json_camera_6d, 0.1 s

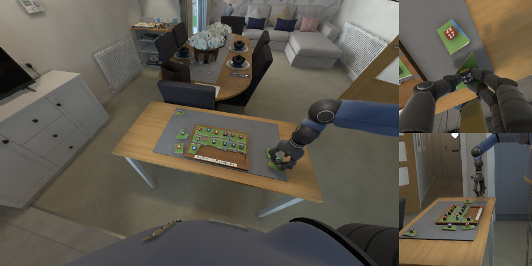R 434 160 738, 1 63 78, 72 54 -44, 13, tips 0 -18 176, 15 20 178, -15 14 176. Base. Camera 767, -1 -64 -77
{"arm": {"position": [0.434, 0.160, 0.738], "rotation": [0.698, -0.560, 0.447, 0.717, 0.540, -0.442], "gripper": 0.013, "thumb": [0.000, -0.018, 0.176], "index": [0.015, 0.020, 0.178], "middle": [-0.015, 0.014, 0.176]}, "base": [0.000, 0.000, 0.000]}

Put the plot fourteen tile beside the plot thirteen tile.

{"arm": {"position": [0.379, 0.146, 0.746], "rotation": [0.818, -0.461, 0.345, 0.575, 0.635, -0.516], "gripper": 0.000, "thumb": [0.000, -0.016, 0.175], "index": [0.015, 0.015, 0.177], "middle": [-0.015, 0.015, 0.176]}, "base": [0.000, 0.000, 0.000]}
